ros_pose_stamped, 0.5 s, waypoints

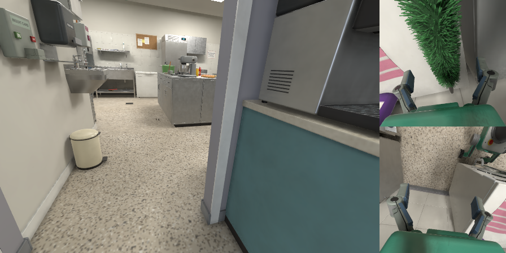R 352 -431 983, 0 0 -100, 0 100 0, 116. L 607 341 936, 20 -3 -98, 12 99 0, 116. Base. Camera -1717 4614 1046, -30 -89 -34, -95 30 5
right_pose: {position: {x: 0.3521, y: -0.4307, z: 0.9828}, orientation: {x: 0.000, y: -1.000, z: 0.000, w: 0.001}}
right_gripper: {position: 0.1160}
left_pose: {position: {x: 0.6069, y: 0.3415, z: 0.9358}, orientation: {x: 0.061, y: 0.993, z: -0.007, w: 0.102}}
left_gripper: {position: 0.1160}
base: {forward: 0.0000, left: 0.0000, turn_left: 0.000}

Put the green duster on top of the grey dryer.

right_pose: {position: {x: 0.3522, y: -0.4310, z: 0.9826}, orientation: {x: 0.000, y: -1.000, z: 0.000, w: 0.001}}
left_pose: {position: {x: 0.6946, y: 0.3294, z: 0.8791}, orientation: {x: 0.061, y: 0.993, z: -0.007, w: 0.104}}
base: {forward: 0.0000, left: -0.0001, turn_left: 0.000}
